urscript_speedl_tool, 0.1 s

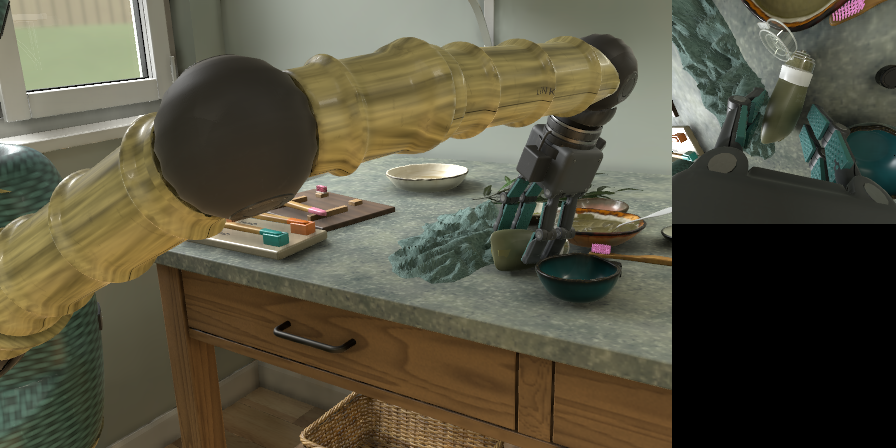R 239 281 858, -24 92 30, 33 37 -87, 57. Camera 327, -2 28 96, 100 6 0

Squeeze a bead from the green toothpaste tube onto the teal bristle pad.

speedl(in_tool([0.000, 0.000, 0.000, -0.08, 0.03, 0.00]), a=5)
rq_move(124)
